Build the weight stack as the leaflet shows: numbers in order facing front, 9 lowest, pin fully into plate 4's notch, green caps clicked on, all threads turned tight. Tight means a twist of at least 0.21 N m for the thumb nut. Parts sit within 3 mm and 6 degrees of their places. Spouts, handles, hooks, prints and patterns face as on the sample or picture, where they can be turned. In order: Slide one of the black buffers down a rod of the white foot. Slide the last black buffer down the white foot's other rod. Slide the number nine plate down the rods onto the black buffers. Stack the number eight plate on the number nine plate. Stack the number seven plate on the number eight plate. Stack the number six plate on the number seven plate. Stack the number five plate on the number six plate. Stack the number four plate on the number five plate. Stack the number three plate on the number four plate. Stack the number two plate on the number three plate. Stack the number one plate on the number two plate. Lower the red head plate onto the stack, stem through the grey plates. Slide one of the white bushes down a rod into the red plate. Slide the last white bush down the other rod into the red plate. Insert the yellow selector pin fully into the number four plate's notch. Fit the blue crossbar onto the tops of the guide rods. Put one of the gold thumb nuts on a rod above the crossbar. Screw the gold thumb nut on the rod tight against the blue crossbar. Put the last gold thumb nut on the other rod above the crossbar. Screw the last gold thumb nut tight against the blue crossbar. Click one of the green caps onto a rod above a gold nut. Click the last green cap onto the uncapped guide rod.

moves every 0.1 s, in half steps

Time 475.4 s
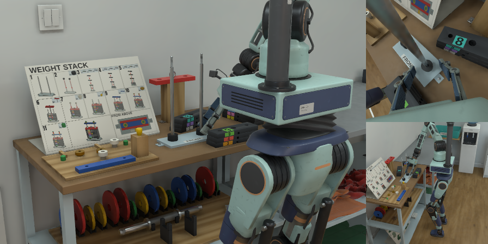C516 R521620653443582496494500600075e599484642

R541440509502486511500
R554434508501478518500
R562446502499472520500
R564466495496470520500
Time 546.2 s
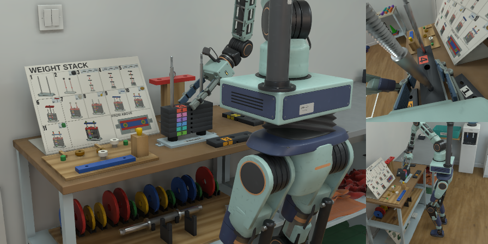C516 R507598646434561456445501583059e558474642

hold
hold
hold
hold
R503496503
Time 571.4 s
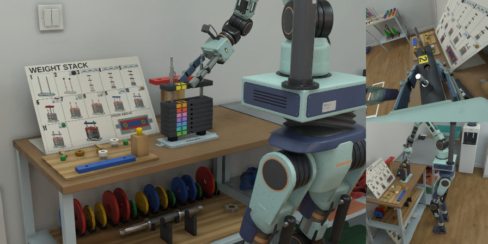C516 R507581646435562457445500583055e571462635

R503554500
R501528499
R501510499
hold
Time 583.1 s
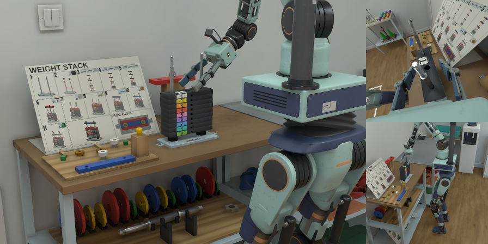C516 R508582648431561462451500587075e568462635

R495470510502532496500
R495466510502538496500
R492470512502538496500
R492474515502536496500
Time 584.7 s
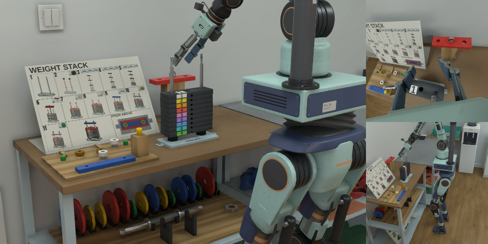C516 R501562664447577536558502582075e571439597

R490488528495536491500
R490490528493536493500
R492490529492534491500
R492492529490534493500e503508527
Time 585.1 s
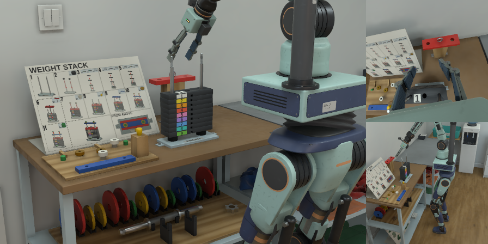C516 R499560670463582544578502563075e570439597

R493492534490536493500e495510530
R492494532492534494500
R489496529490534495500
R490498531487534495500
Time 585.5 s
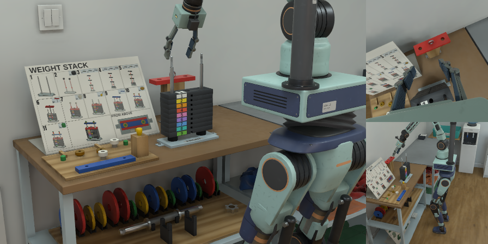C516 R497559677478587545592502540075e567442603

R490498534487534495500
R492500532489534497500
R492502532489534497500
R492504532487534498500
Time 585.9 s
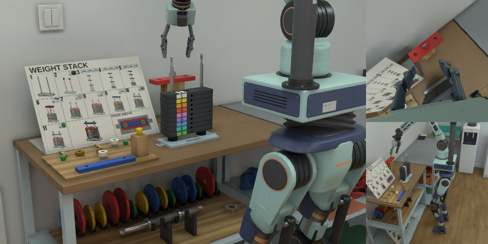C516 R496559684492591540599502514075e561447611

R492506535486536499500
R492506532486534499500
R492508532489534500500
R493510531487534501500
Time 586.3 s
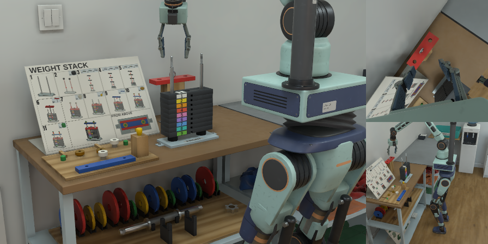C516 R494561691502595530599502487075e555454620

R493512531487534501500
R495512530489534502500e483538540
R492514527488534505500
R495514527488534505500
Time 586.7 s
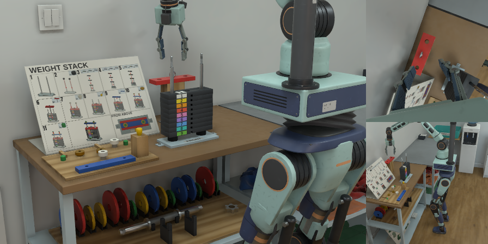C516 R493564697506598520592502461075e551462629

R496516528488536505500
R496518525490534507500
R498518524490534507500
R499518523490534507500
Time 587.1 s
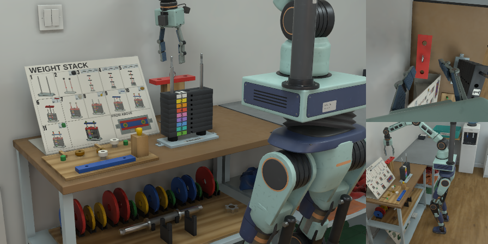C516 R492568703506599509578501438075e548471636

R498520521493534507500
R498520521493534507500
R499520520491534508500
R501518516496528507500
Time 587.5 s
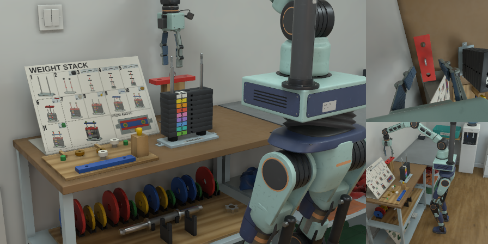C516 R492572707502600502560501420075e546479641

R501512510498518504500
R498504504498510504500
hold
R499500501
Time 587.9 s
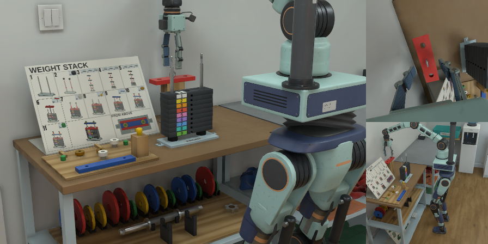C516 R492573708499600501554501416075e547481642

R499500499500500500500
hold
hold
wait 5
R500518500
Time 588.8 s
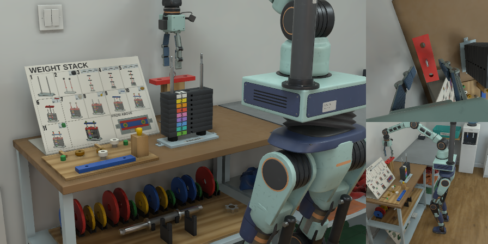C516 R492573708499600501554501416075e547481642

R501536499
R501548499
R500546500
R501538499
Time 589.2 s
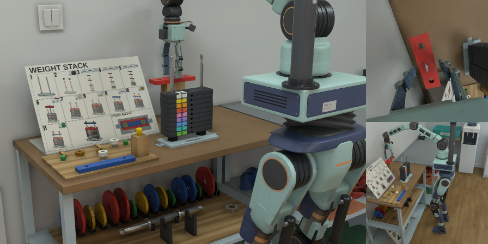C516 R492583708500600501554501416075e546484644

R500528500
hold
R500504500
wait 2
R500500500500500500460
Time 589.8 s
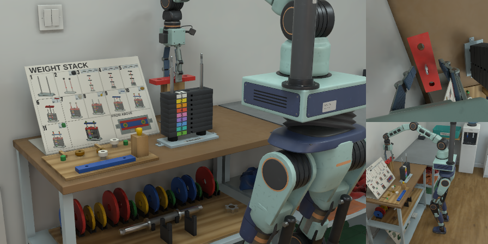C516 R492586708500600501554501416075e546485644

R500500500500500500460
R500500500500500500460
R500500500500500500460
R500500500500500500460
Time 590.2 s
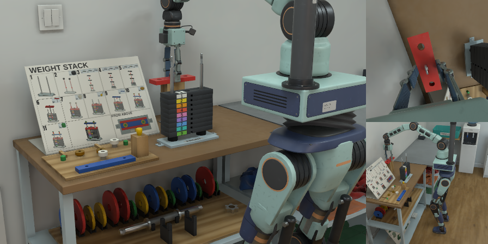C516 R492586708499600501554501416054e546485644

R500500500500500500490
R500486500500500500490
R500460500500500500490
R500426500e510474490
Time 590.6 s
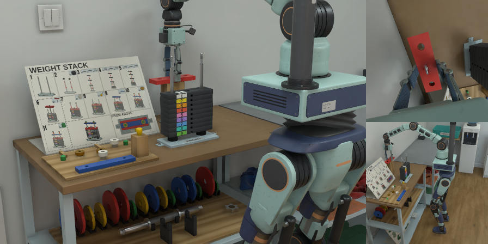C516 R492584708500600501554500416054e546484644

R500400500e513468488
R500388500
R500390500
R500396500
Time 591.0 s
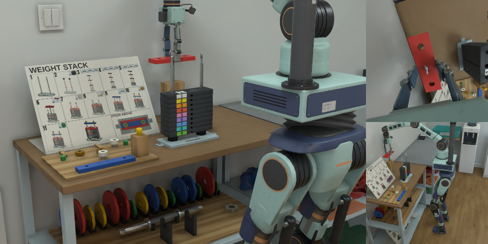C516 R492563708500600501554501416054e548478641

R500402500
R502404490
R502408470
R502424441
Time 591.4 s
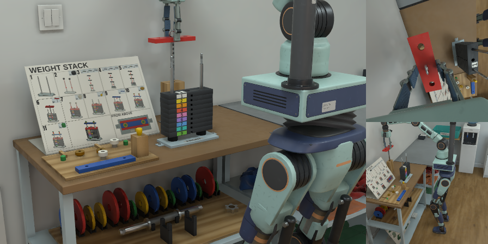C516 R492545706500600501554501416054e549472636

R503448412
R504470393
R507482387e535432435
R507488390499500499500e532444437
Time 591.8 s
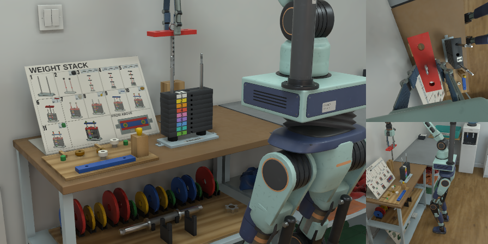C516 R492539684499600502554502416054e556455622

R510490390
R509490404
R507490425
R506492456
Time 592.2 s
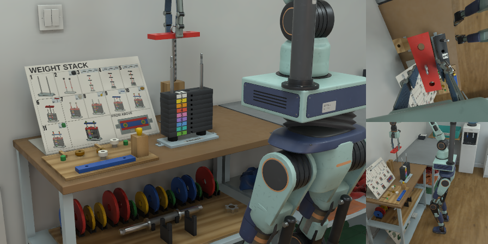C516 R494539664500600501554501416054e561446609

R501492480
R500492492
hold
R501490499
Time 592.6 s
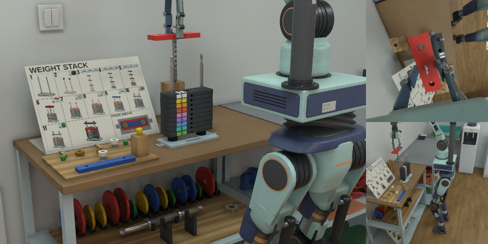C516 R494539661500600501554501416054e561445608

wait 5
R501490499
R503490497
hold
hold
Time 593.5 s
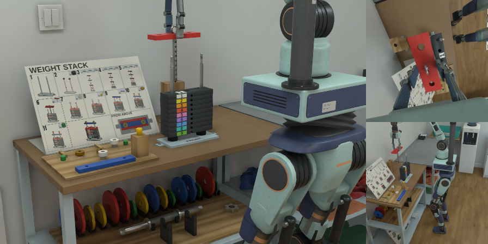C516 R494539661500600501554501416054e561445607

hold
R515492478
R530494453
R543492432500500503500
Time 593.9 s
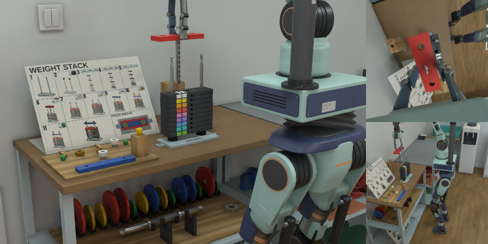C516 R498540654499600501554502416054e564443603

R546496430
R536512450
R519528474497500500500
R506544492
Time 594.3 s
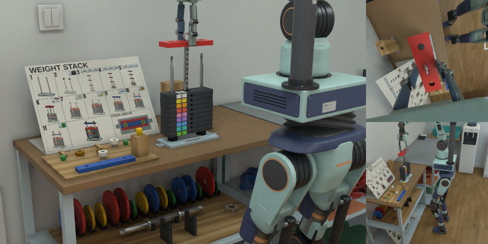C516 R504545645497600500554502416054e569439594

R504556499
R500572500
R500582500
R501592499e473524553
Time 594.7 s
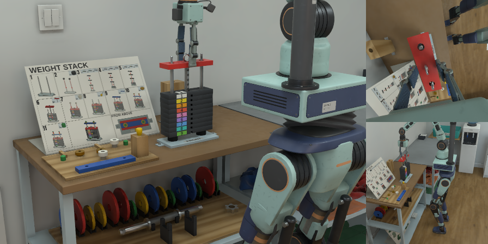C516 R504564645498600500554501416054e565442601

R501592499
R501570499
R500546497
R501520499
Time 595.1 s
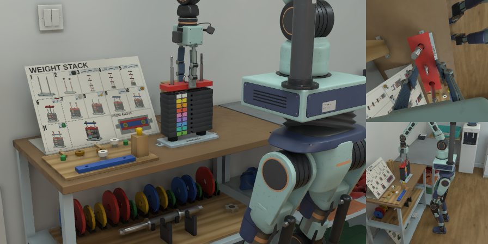C516 R504580645498600500554501416054e559447611

R503504500
hold
hold
R500492497
hold
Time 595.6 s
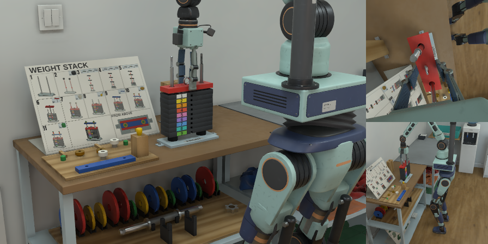C516 R504580645498600500554501416054e558448612

hold
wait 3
R501496499
R501502499
hold
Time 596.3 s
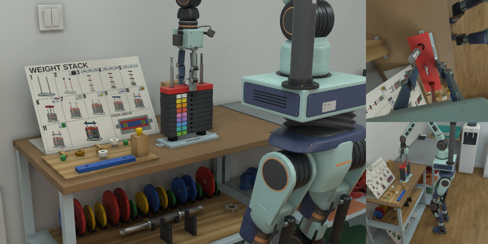C516 R504582645498600500554501416054e558448612

hold
hold
R500502500500500500520
hold
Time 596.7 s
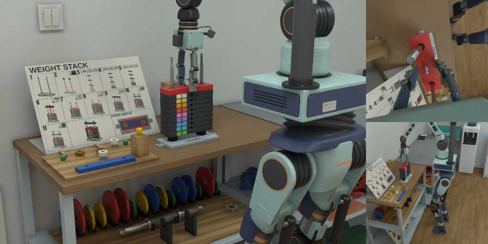C516 R504582645497600501554502416059e558448612

hold
hold
hold
R501500499
R497488497
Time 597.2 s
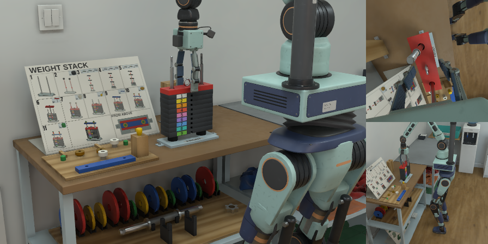C516 R504582645497600500554502416074e558448612

R490466495
R469454485500498500500
R437456468499494501500
R414472454499492501500
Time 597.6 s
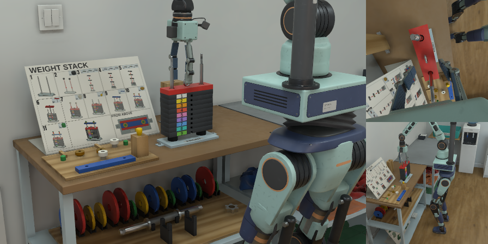C516 R497573641497600500556502417074e557446608

R409494446499492501500
R410516444497490503500e450528511
R413536447499488501500e441538519
R417552455499488501500
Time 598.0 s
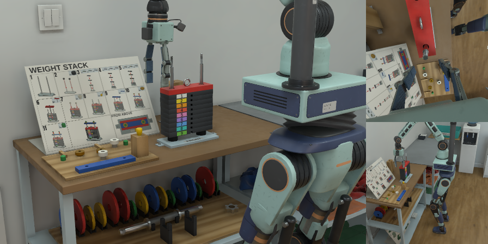C516 R477576630497600498562501422074e546452610

R419564460500486500500
R422572469500486500500
R424574477501488499500
R427578483503490500500
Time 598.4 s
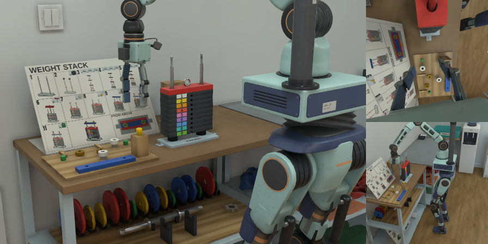C516 R460591622499600498570499428074e528466612

R427580486503490500500
R437570488504492502500
R454552491504494502500
R473532498
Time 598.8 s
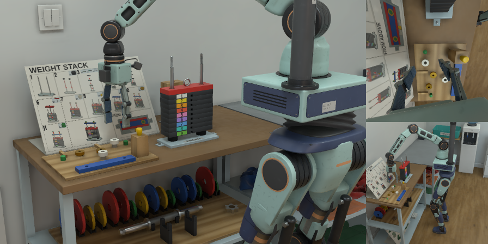C516 R446606619500600500574500433074e515481611

R486516499
R494506500501500501500
hold
R499500501
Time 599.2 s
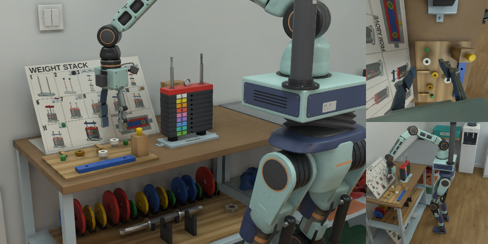C516 R444609619499600501574501433074e513483610

hold
hold
hold
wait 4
R500526500500500500473
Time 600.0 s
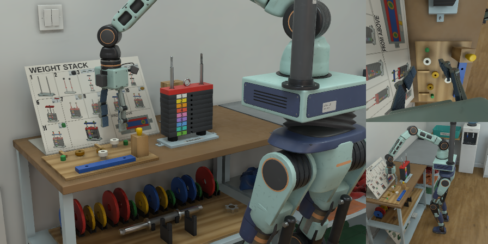C516 R444609619499600501574501433074e513483610

R501550501e487532509
R501554501e487534509
R500540500e488526505
R501522499
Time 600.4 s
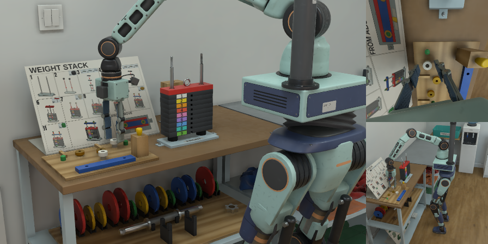C516 R445619619499600501574501433047e510490612

hold
hold
hold
R500500500500500500460
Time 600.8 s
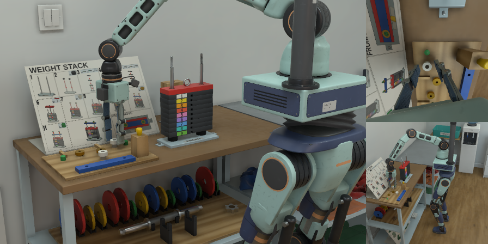C516 R445620619499600501574501433047e510490612

R500500500500500500460
R500500500500500500460
R500500500500500500465
hold
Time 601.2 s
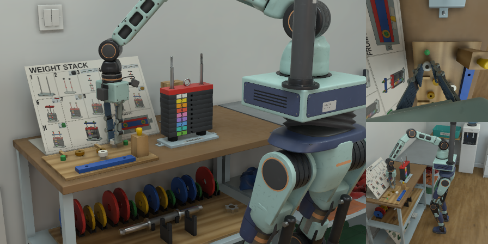C516 R445619619499600501574501433025e510490612

hold
R500496500
R506474503
R513446505
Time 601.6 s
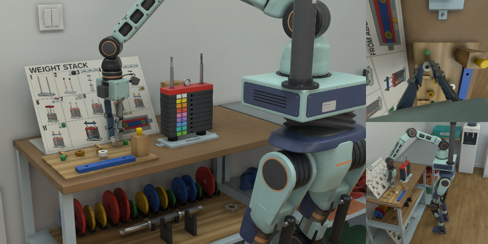C516 R445616620499600501574502433025e511489612

R525418509501498499500
R538406514500498497500
R545402519500498497500
R547404519500496497500e562432505
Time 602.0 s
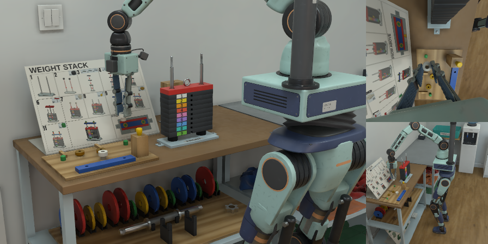C516 R454595623499600502575502434025e521473611

R550406519500494497500
R552406520499494499500
R553404519499494499500
R554406520500494497500
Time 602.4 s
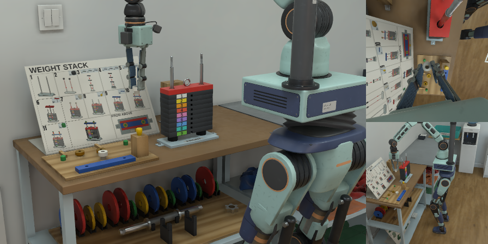C516 R465574627499600502578502438025e536458610

R554410520500492497500
R552408520500490500500
R553408522500488500500
R556410525499486499500
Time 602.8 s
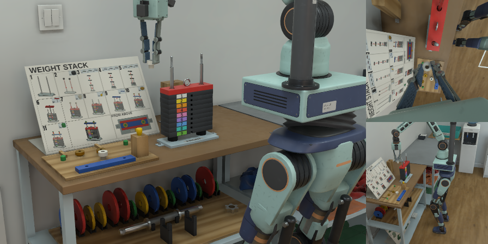C516 R477554632499600503583503444025e551447604

R564420531499484499500
R568434535497484500500
R561462531497488500500
R544488524499492499500
